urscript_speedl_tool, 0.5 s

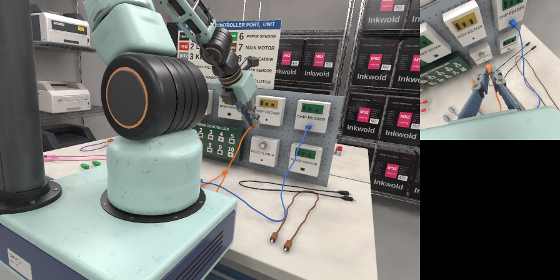R 141 137 822, 46 70 54, 76 0 -65, 11. Base. Camera 369, 2 24 97, 100 -7 0

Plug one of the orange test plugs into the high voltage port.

speedl(in_tool([0.112, -0.041, 0.111, 0.22, 0.02, -0.22]), a=5)
rq_move(245)
set_base([0.000, 0.000, 0.000])
